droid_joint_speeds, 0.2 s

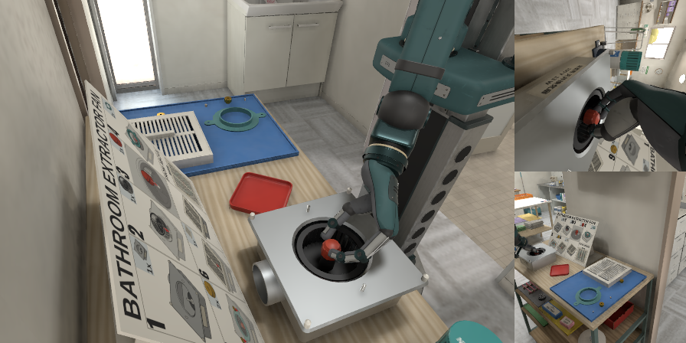R joints -35 42 116 -31 -63, 561 322 86, 70 -17 -69, 16 98 -7, 23, tips 15 26 124, 22 65 126, 4 62 126. Torso joints 713. Base. Camera 837 544 496, -38 -67 -64, -89 45 5

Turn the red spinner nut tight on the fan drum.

[0.06, -0.06, -0.28, 0.76, 1.05, 0.94, 0.001, 0.042, -0.013, -0.004, -0.013, -0.006, 0.000, -0.011, -0.006, 0.000, 0.000, 0.000, 0.00]
